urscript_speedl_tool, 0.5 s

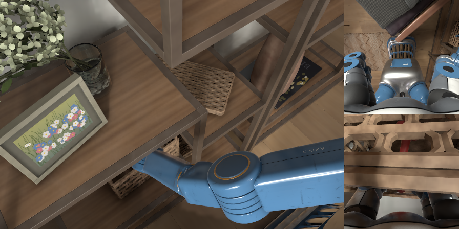R -134 902 400, -24 83 51, -86 6 -51, 16, tips 0 -18 116, 15 20 117, -14 20 117. L 161 314 -201, 0 100 0, -59 0 81, 115, tips 0 72 116, 15 -71 117, -15 -71 117. Camera 1025, -2 86 50, 100 2 0

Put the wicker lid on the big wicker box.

speedl(in_tool([0.000, 0.000, 0.000, 0.00, 0.00, 0.00]), a=5) # right
rq_move(106) # right
set_thumb([0.000, -0.049, -0.001]) # right
set_index([0.000, 0.045, 0.002]) # right
set_middle([-0.001, 0.046, 0.002]) # right
speedl(in_tool([0.000, 0.000, 0.000, 0.00, 0.00, 0.00]), a=5) # left
rq_move(0) # left
set_thumb([0.000, 0.000, 0.000]) # left
set_index([0.000, 0.000, 0.000]) # left
set_middle([0.000, 0.000, 0.000]) # left
